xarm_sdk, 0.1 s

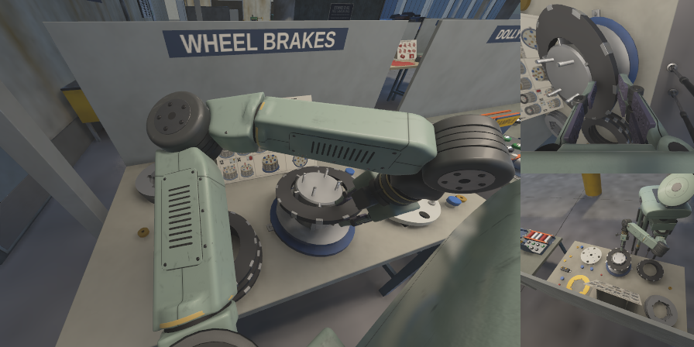R 340 -369 163, 40 -13 -91, -87 27 -42, 35. Base. Head -34 40. Camera 224 -47 508, 63 -43 -64, -56 -83 0
arm.set_servo_cartesian([339.7, -369.3, 163.1, -155.2, -0.3, -107.1])
arm.set_gripper_position(247)
base.move(0.0, 0.0, 0.0)
head.move(-34.3, 40.0)

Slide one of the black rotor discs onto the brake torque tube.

arm.set_servo_cartesian([347.1, -370.7, 138.3, -154.0, 0.1, -106.9])
arm.set_gripper_position(208)
